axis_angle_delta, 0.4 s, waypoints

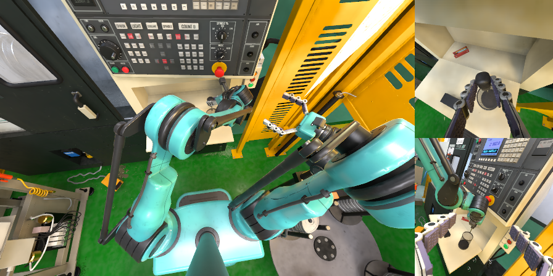R 373 -303 1223, 74 67 -7, 66 -71 22, 116. L 596 -114 1025, 57 36 -74, 53 -85 0, 33. Camera 36 -11 1713, 45 -6 -89, -14 -99 0

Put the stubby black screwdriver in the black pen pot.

right position: 0.0 0.0 0.0
left position: -1.1 -0.4 -5.5; rotation: 0.44 -0.48 0.76 0.1; gripper: 0.0
